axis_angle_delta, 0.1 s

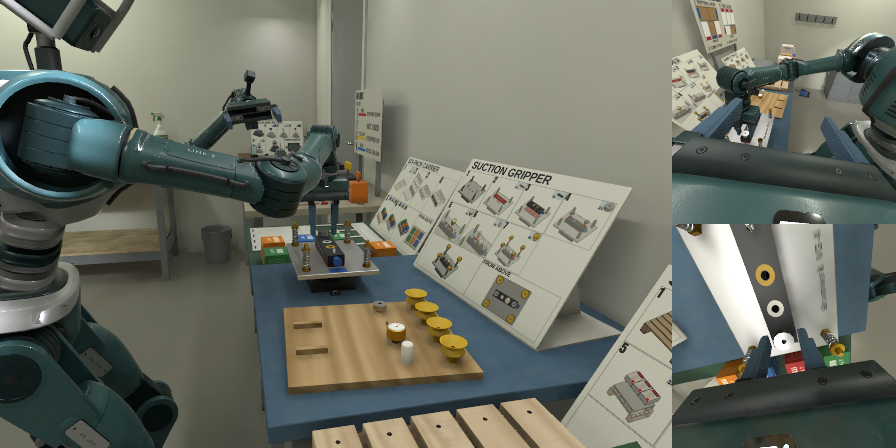R 535 -57 106, 0 0 -100, -96 28 0, 38. L 434 126 351, -15 -96 -22, -97 18 -14, 110. Base. Camera 106 -963 386, 44 86 -26, 89 -45 1

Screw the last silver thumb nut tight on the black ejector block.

right position: 0.0 -0.1 1.3; rotation: 0.02 -0.04 1.00 0.5
base: 0.0 0.0 0.0
